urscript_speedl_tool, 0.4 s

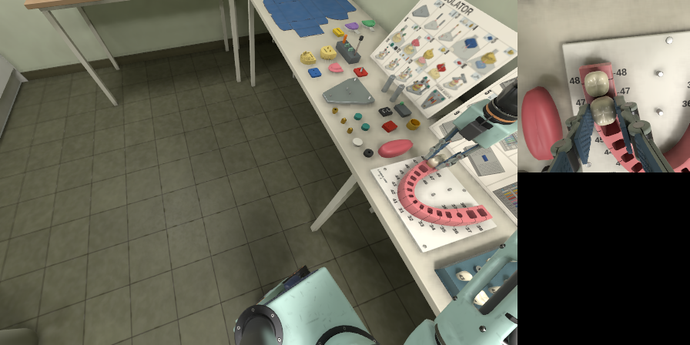R 541 534 349, -1 100 0, 44 0 -90, 29. Base. Camera 614, 0 87 49, 100 0 0

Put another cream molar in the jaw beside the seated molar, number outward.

speedl(in_tool([0.000, -0.001, 0.019, 0.01, 0.00, 0.00]), a=5)
rq_move(175)
set_base([0.000, 0.000, 0.000])
